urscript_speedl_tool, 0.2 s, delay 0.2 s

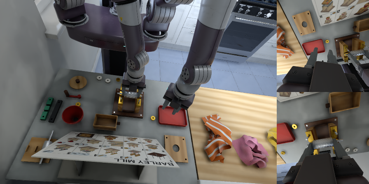R 51 576 375, 0 100 0, -100 0 6, 65. L 208 499 265, 0 100 0, -89 0 47, 36. Base. Camera 716, 12 83 55, 99 -15 0

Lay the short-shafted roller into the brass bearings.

speedl(in_tool([-0.004, 0.000, 0.021, 0.00, -0.01, -0.04]), a=5) # right
rq_move(105) # right
speedl(in_tool([0.000, 0.000, 0.000, 0.00, 0.00, 0.00]), a=5) # left
rq_move(158) # left
set_base([0.000, 0.000, 0.00])
